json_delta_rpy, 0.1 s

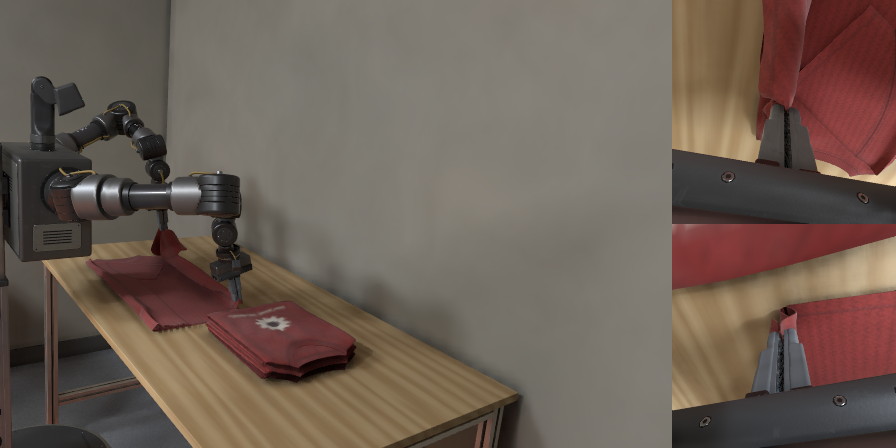R 492 -350 64, 25 0 -97, -97 1 -25, 3. L 467 151 155, 13 0 -99, -99 0 -13, 3. Base. Camera -320 -1766 665, 62 75 -22, 78 -61 10

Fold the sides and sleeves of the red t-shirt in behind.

{"right": {"grip": 0.01}, "left": {"grip": 0.00}}
